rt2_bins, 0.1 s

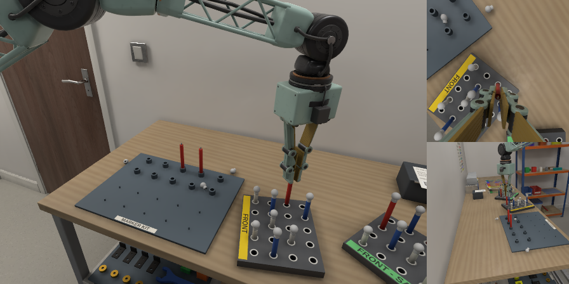R 1032 -229 136, 0 1 -100, 100 4 0, 10. Base. Camera 639 -701 547, 30 82 -48, 94 -33 1

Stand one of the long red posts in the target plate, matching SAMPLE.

0 128 128 127 128 128 128 255 128 128 128
